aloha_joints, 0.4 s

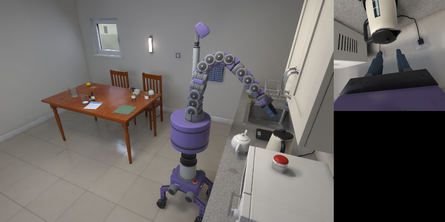R joints -2 3 -13 30 14 3 20, 593 -1 476, 69 -21 -69, 29 96 0, 39. Torso joints 167. Base. Camera 497 -1316 1078, -43 78 -45, 88 47 -2
[-0.036, 0.050, -0.225, 0.521, 0.251, 0.058, 0.344, 0.42, 0.167, 0.000, 0.000, 0.000]

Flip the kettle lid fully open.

[0.000, 0.080, -0.223, 0.510, 0.247, 0.040, 0.341, 0.41, 0.167, 0.000, 0.000, 0.000]
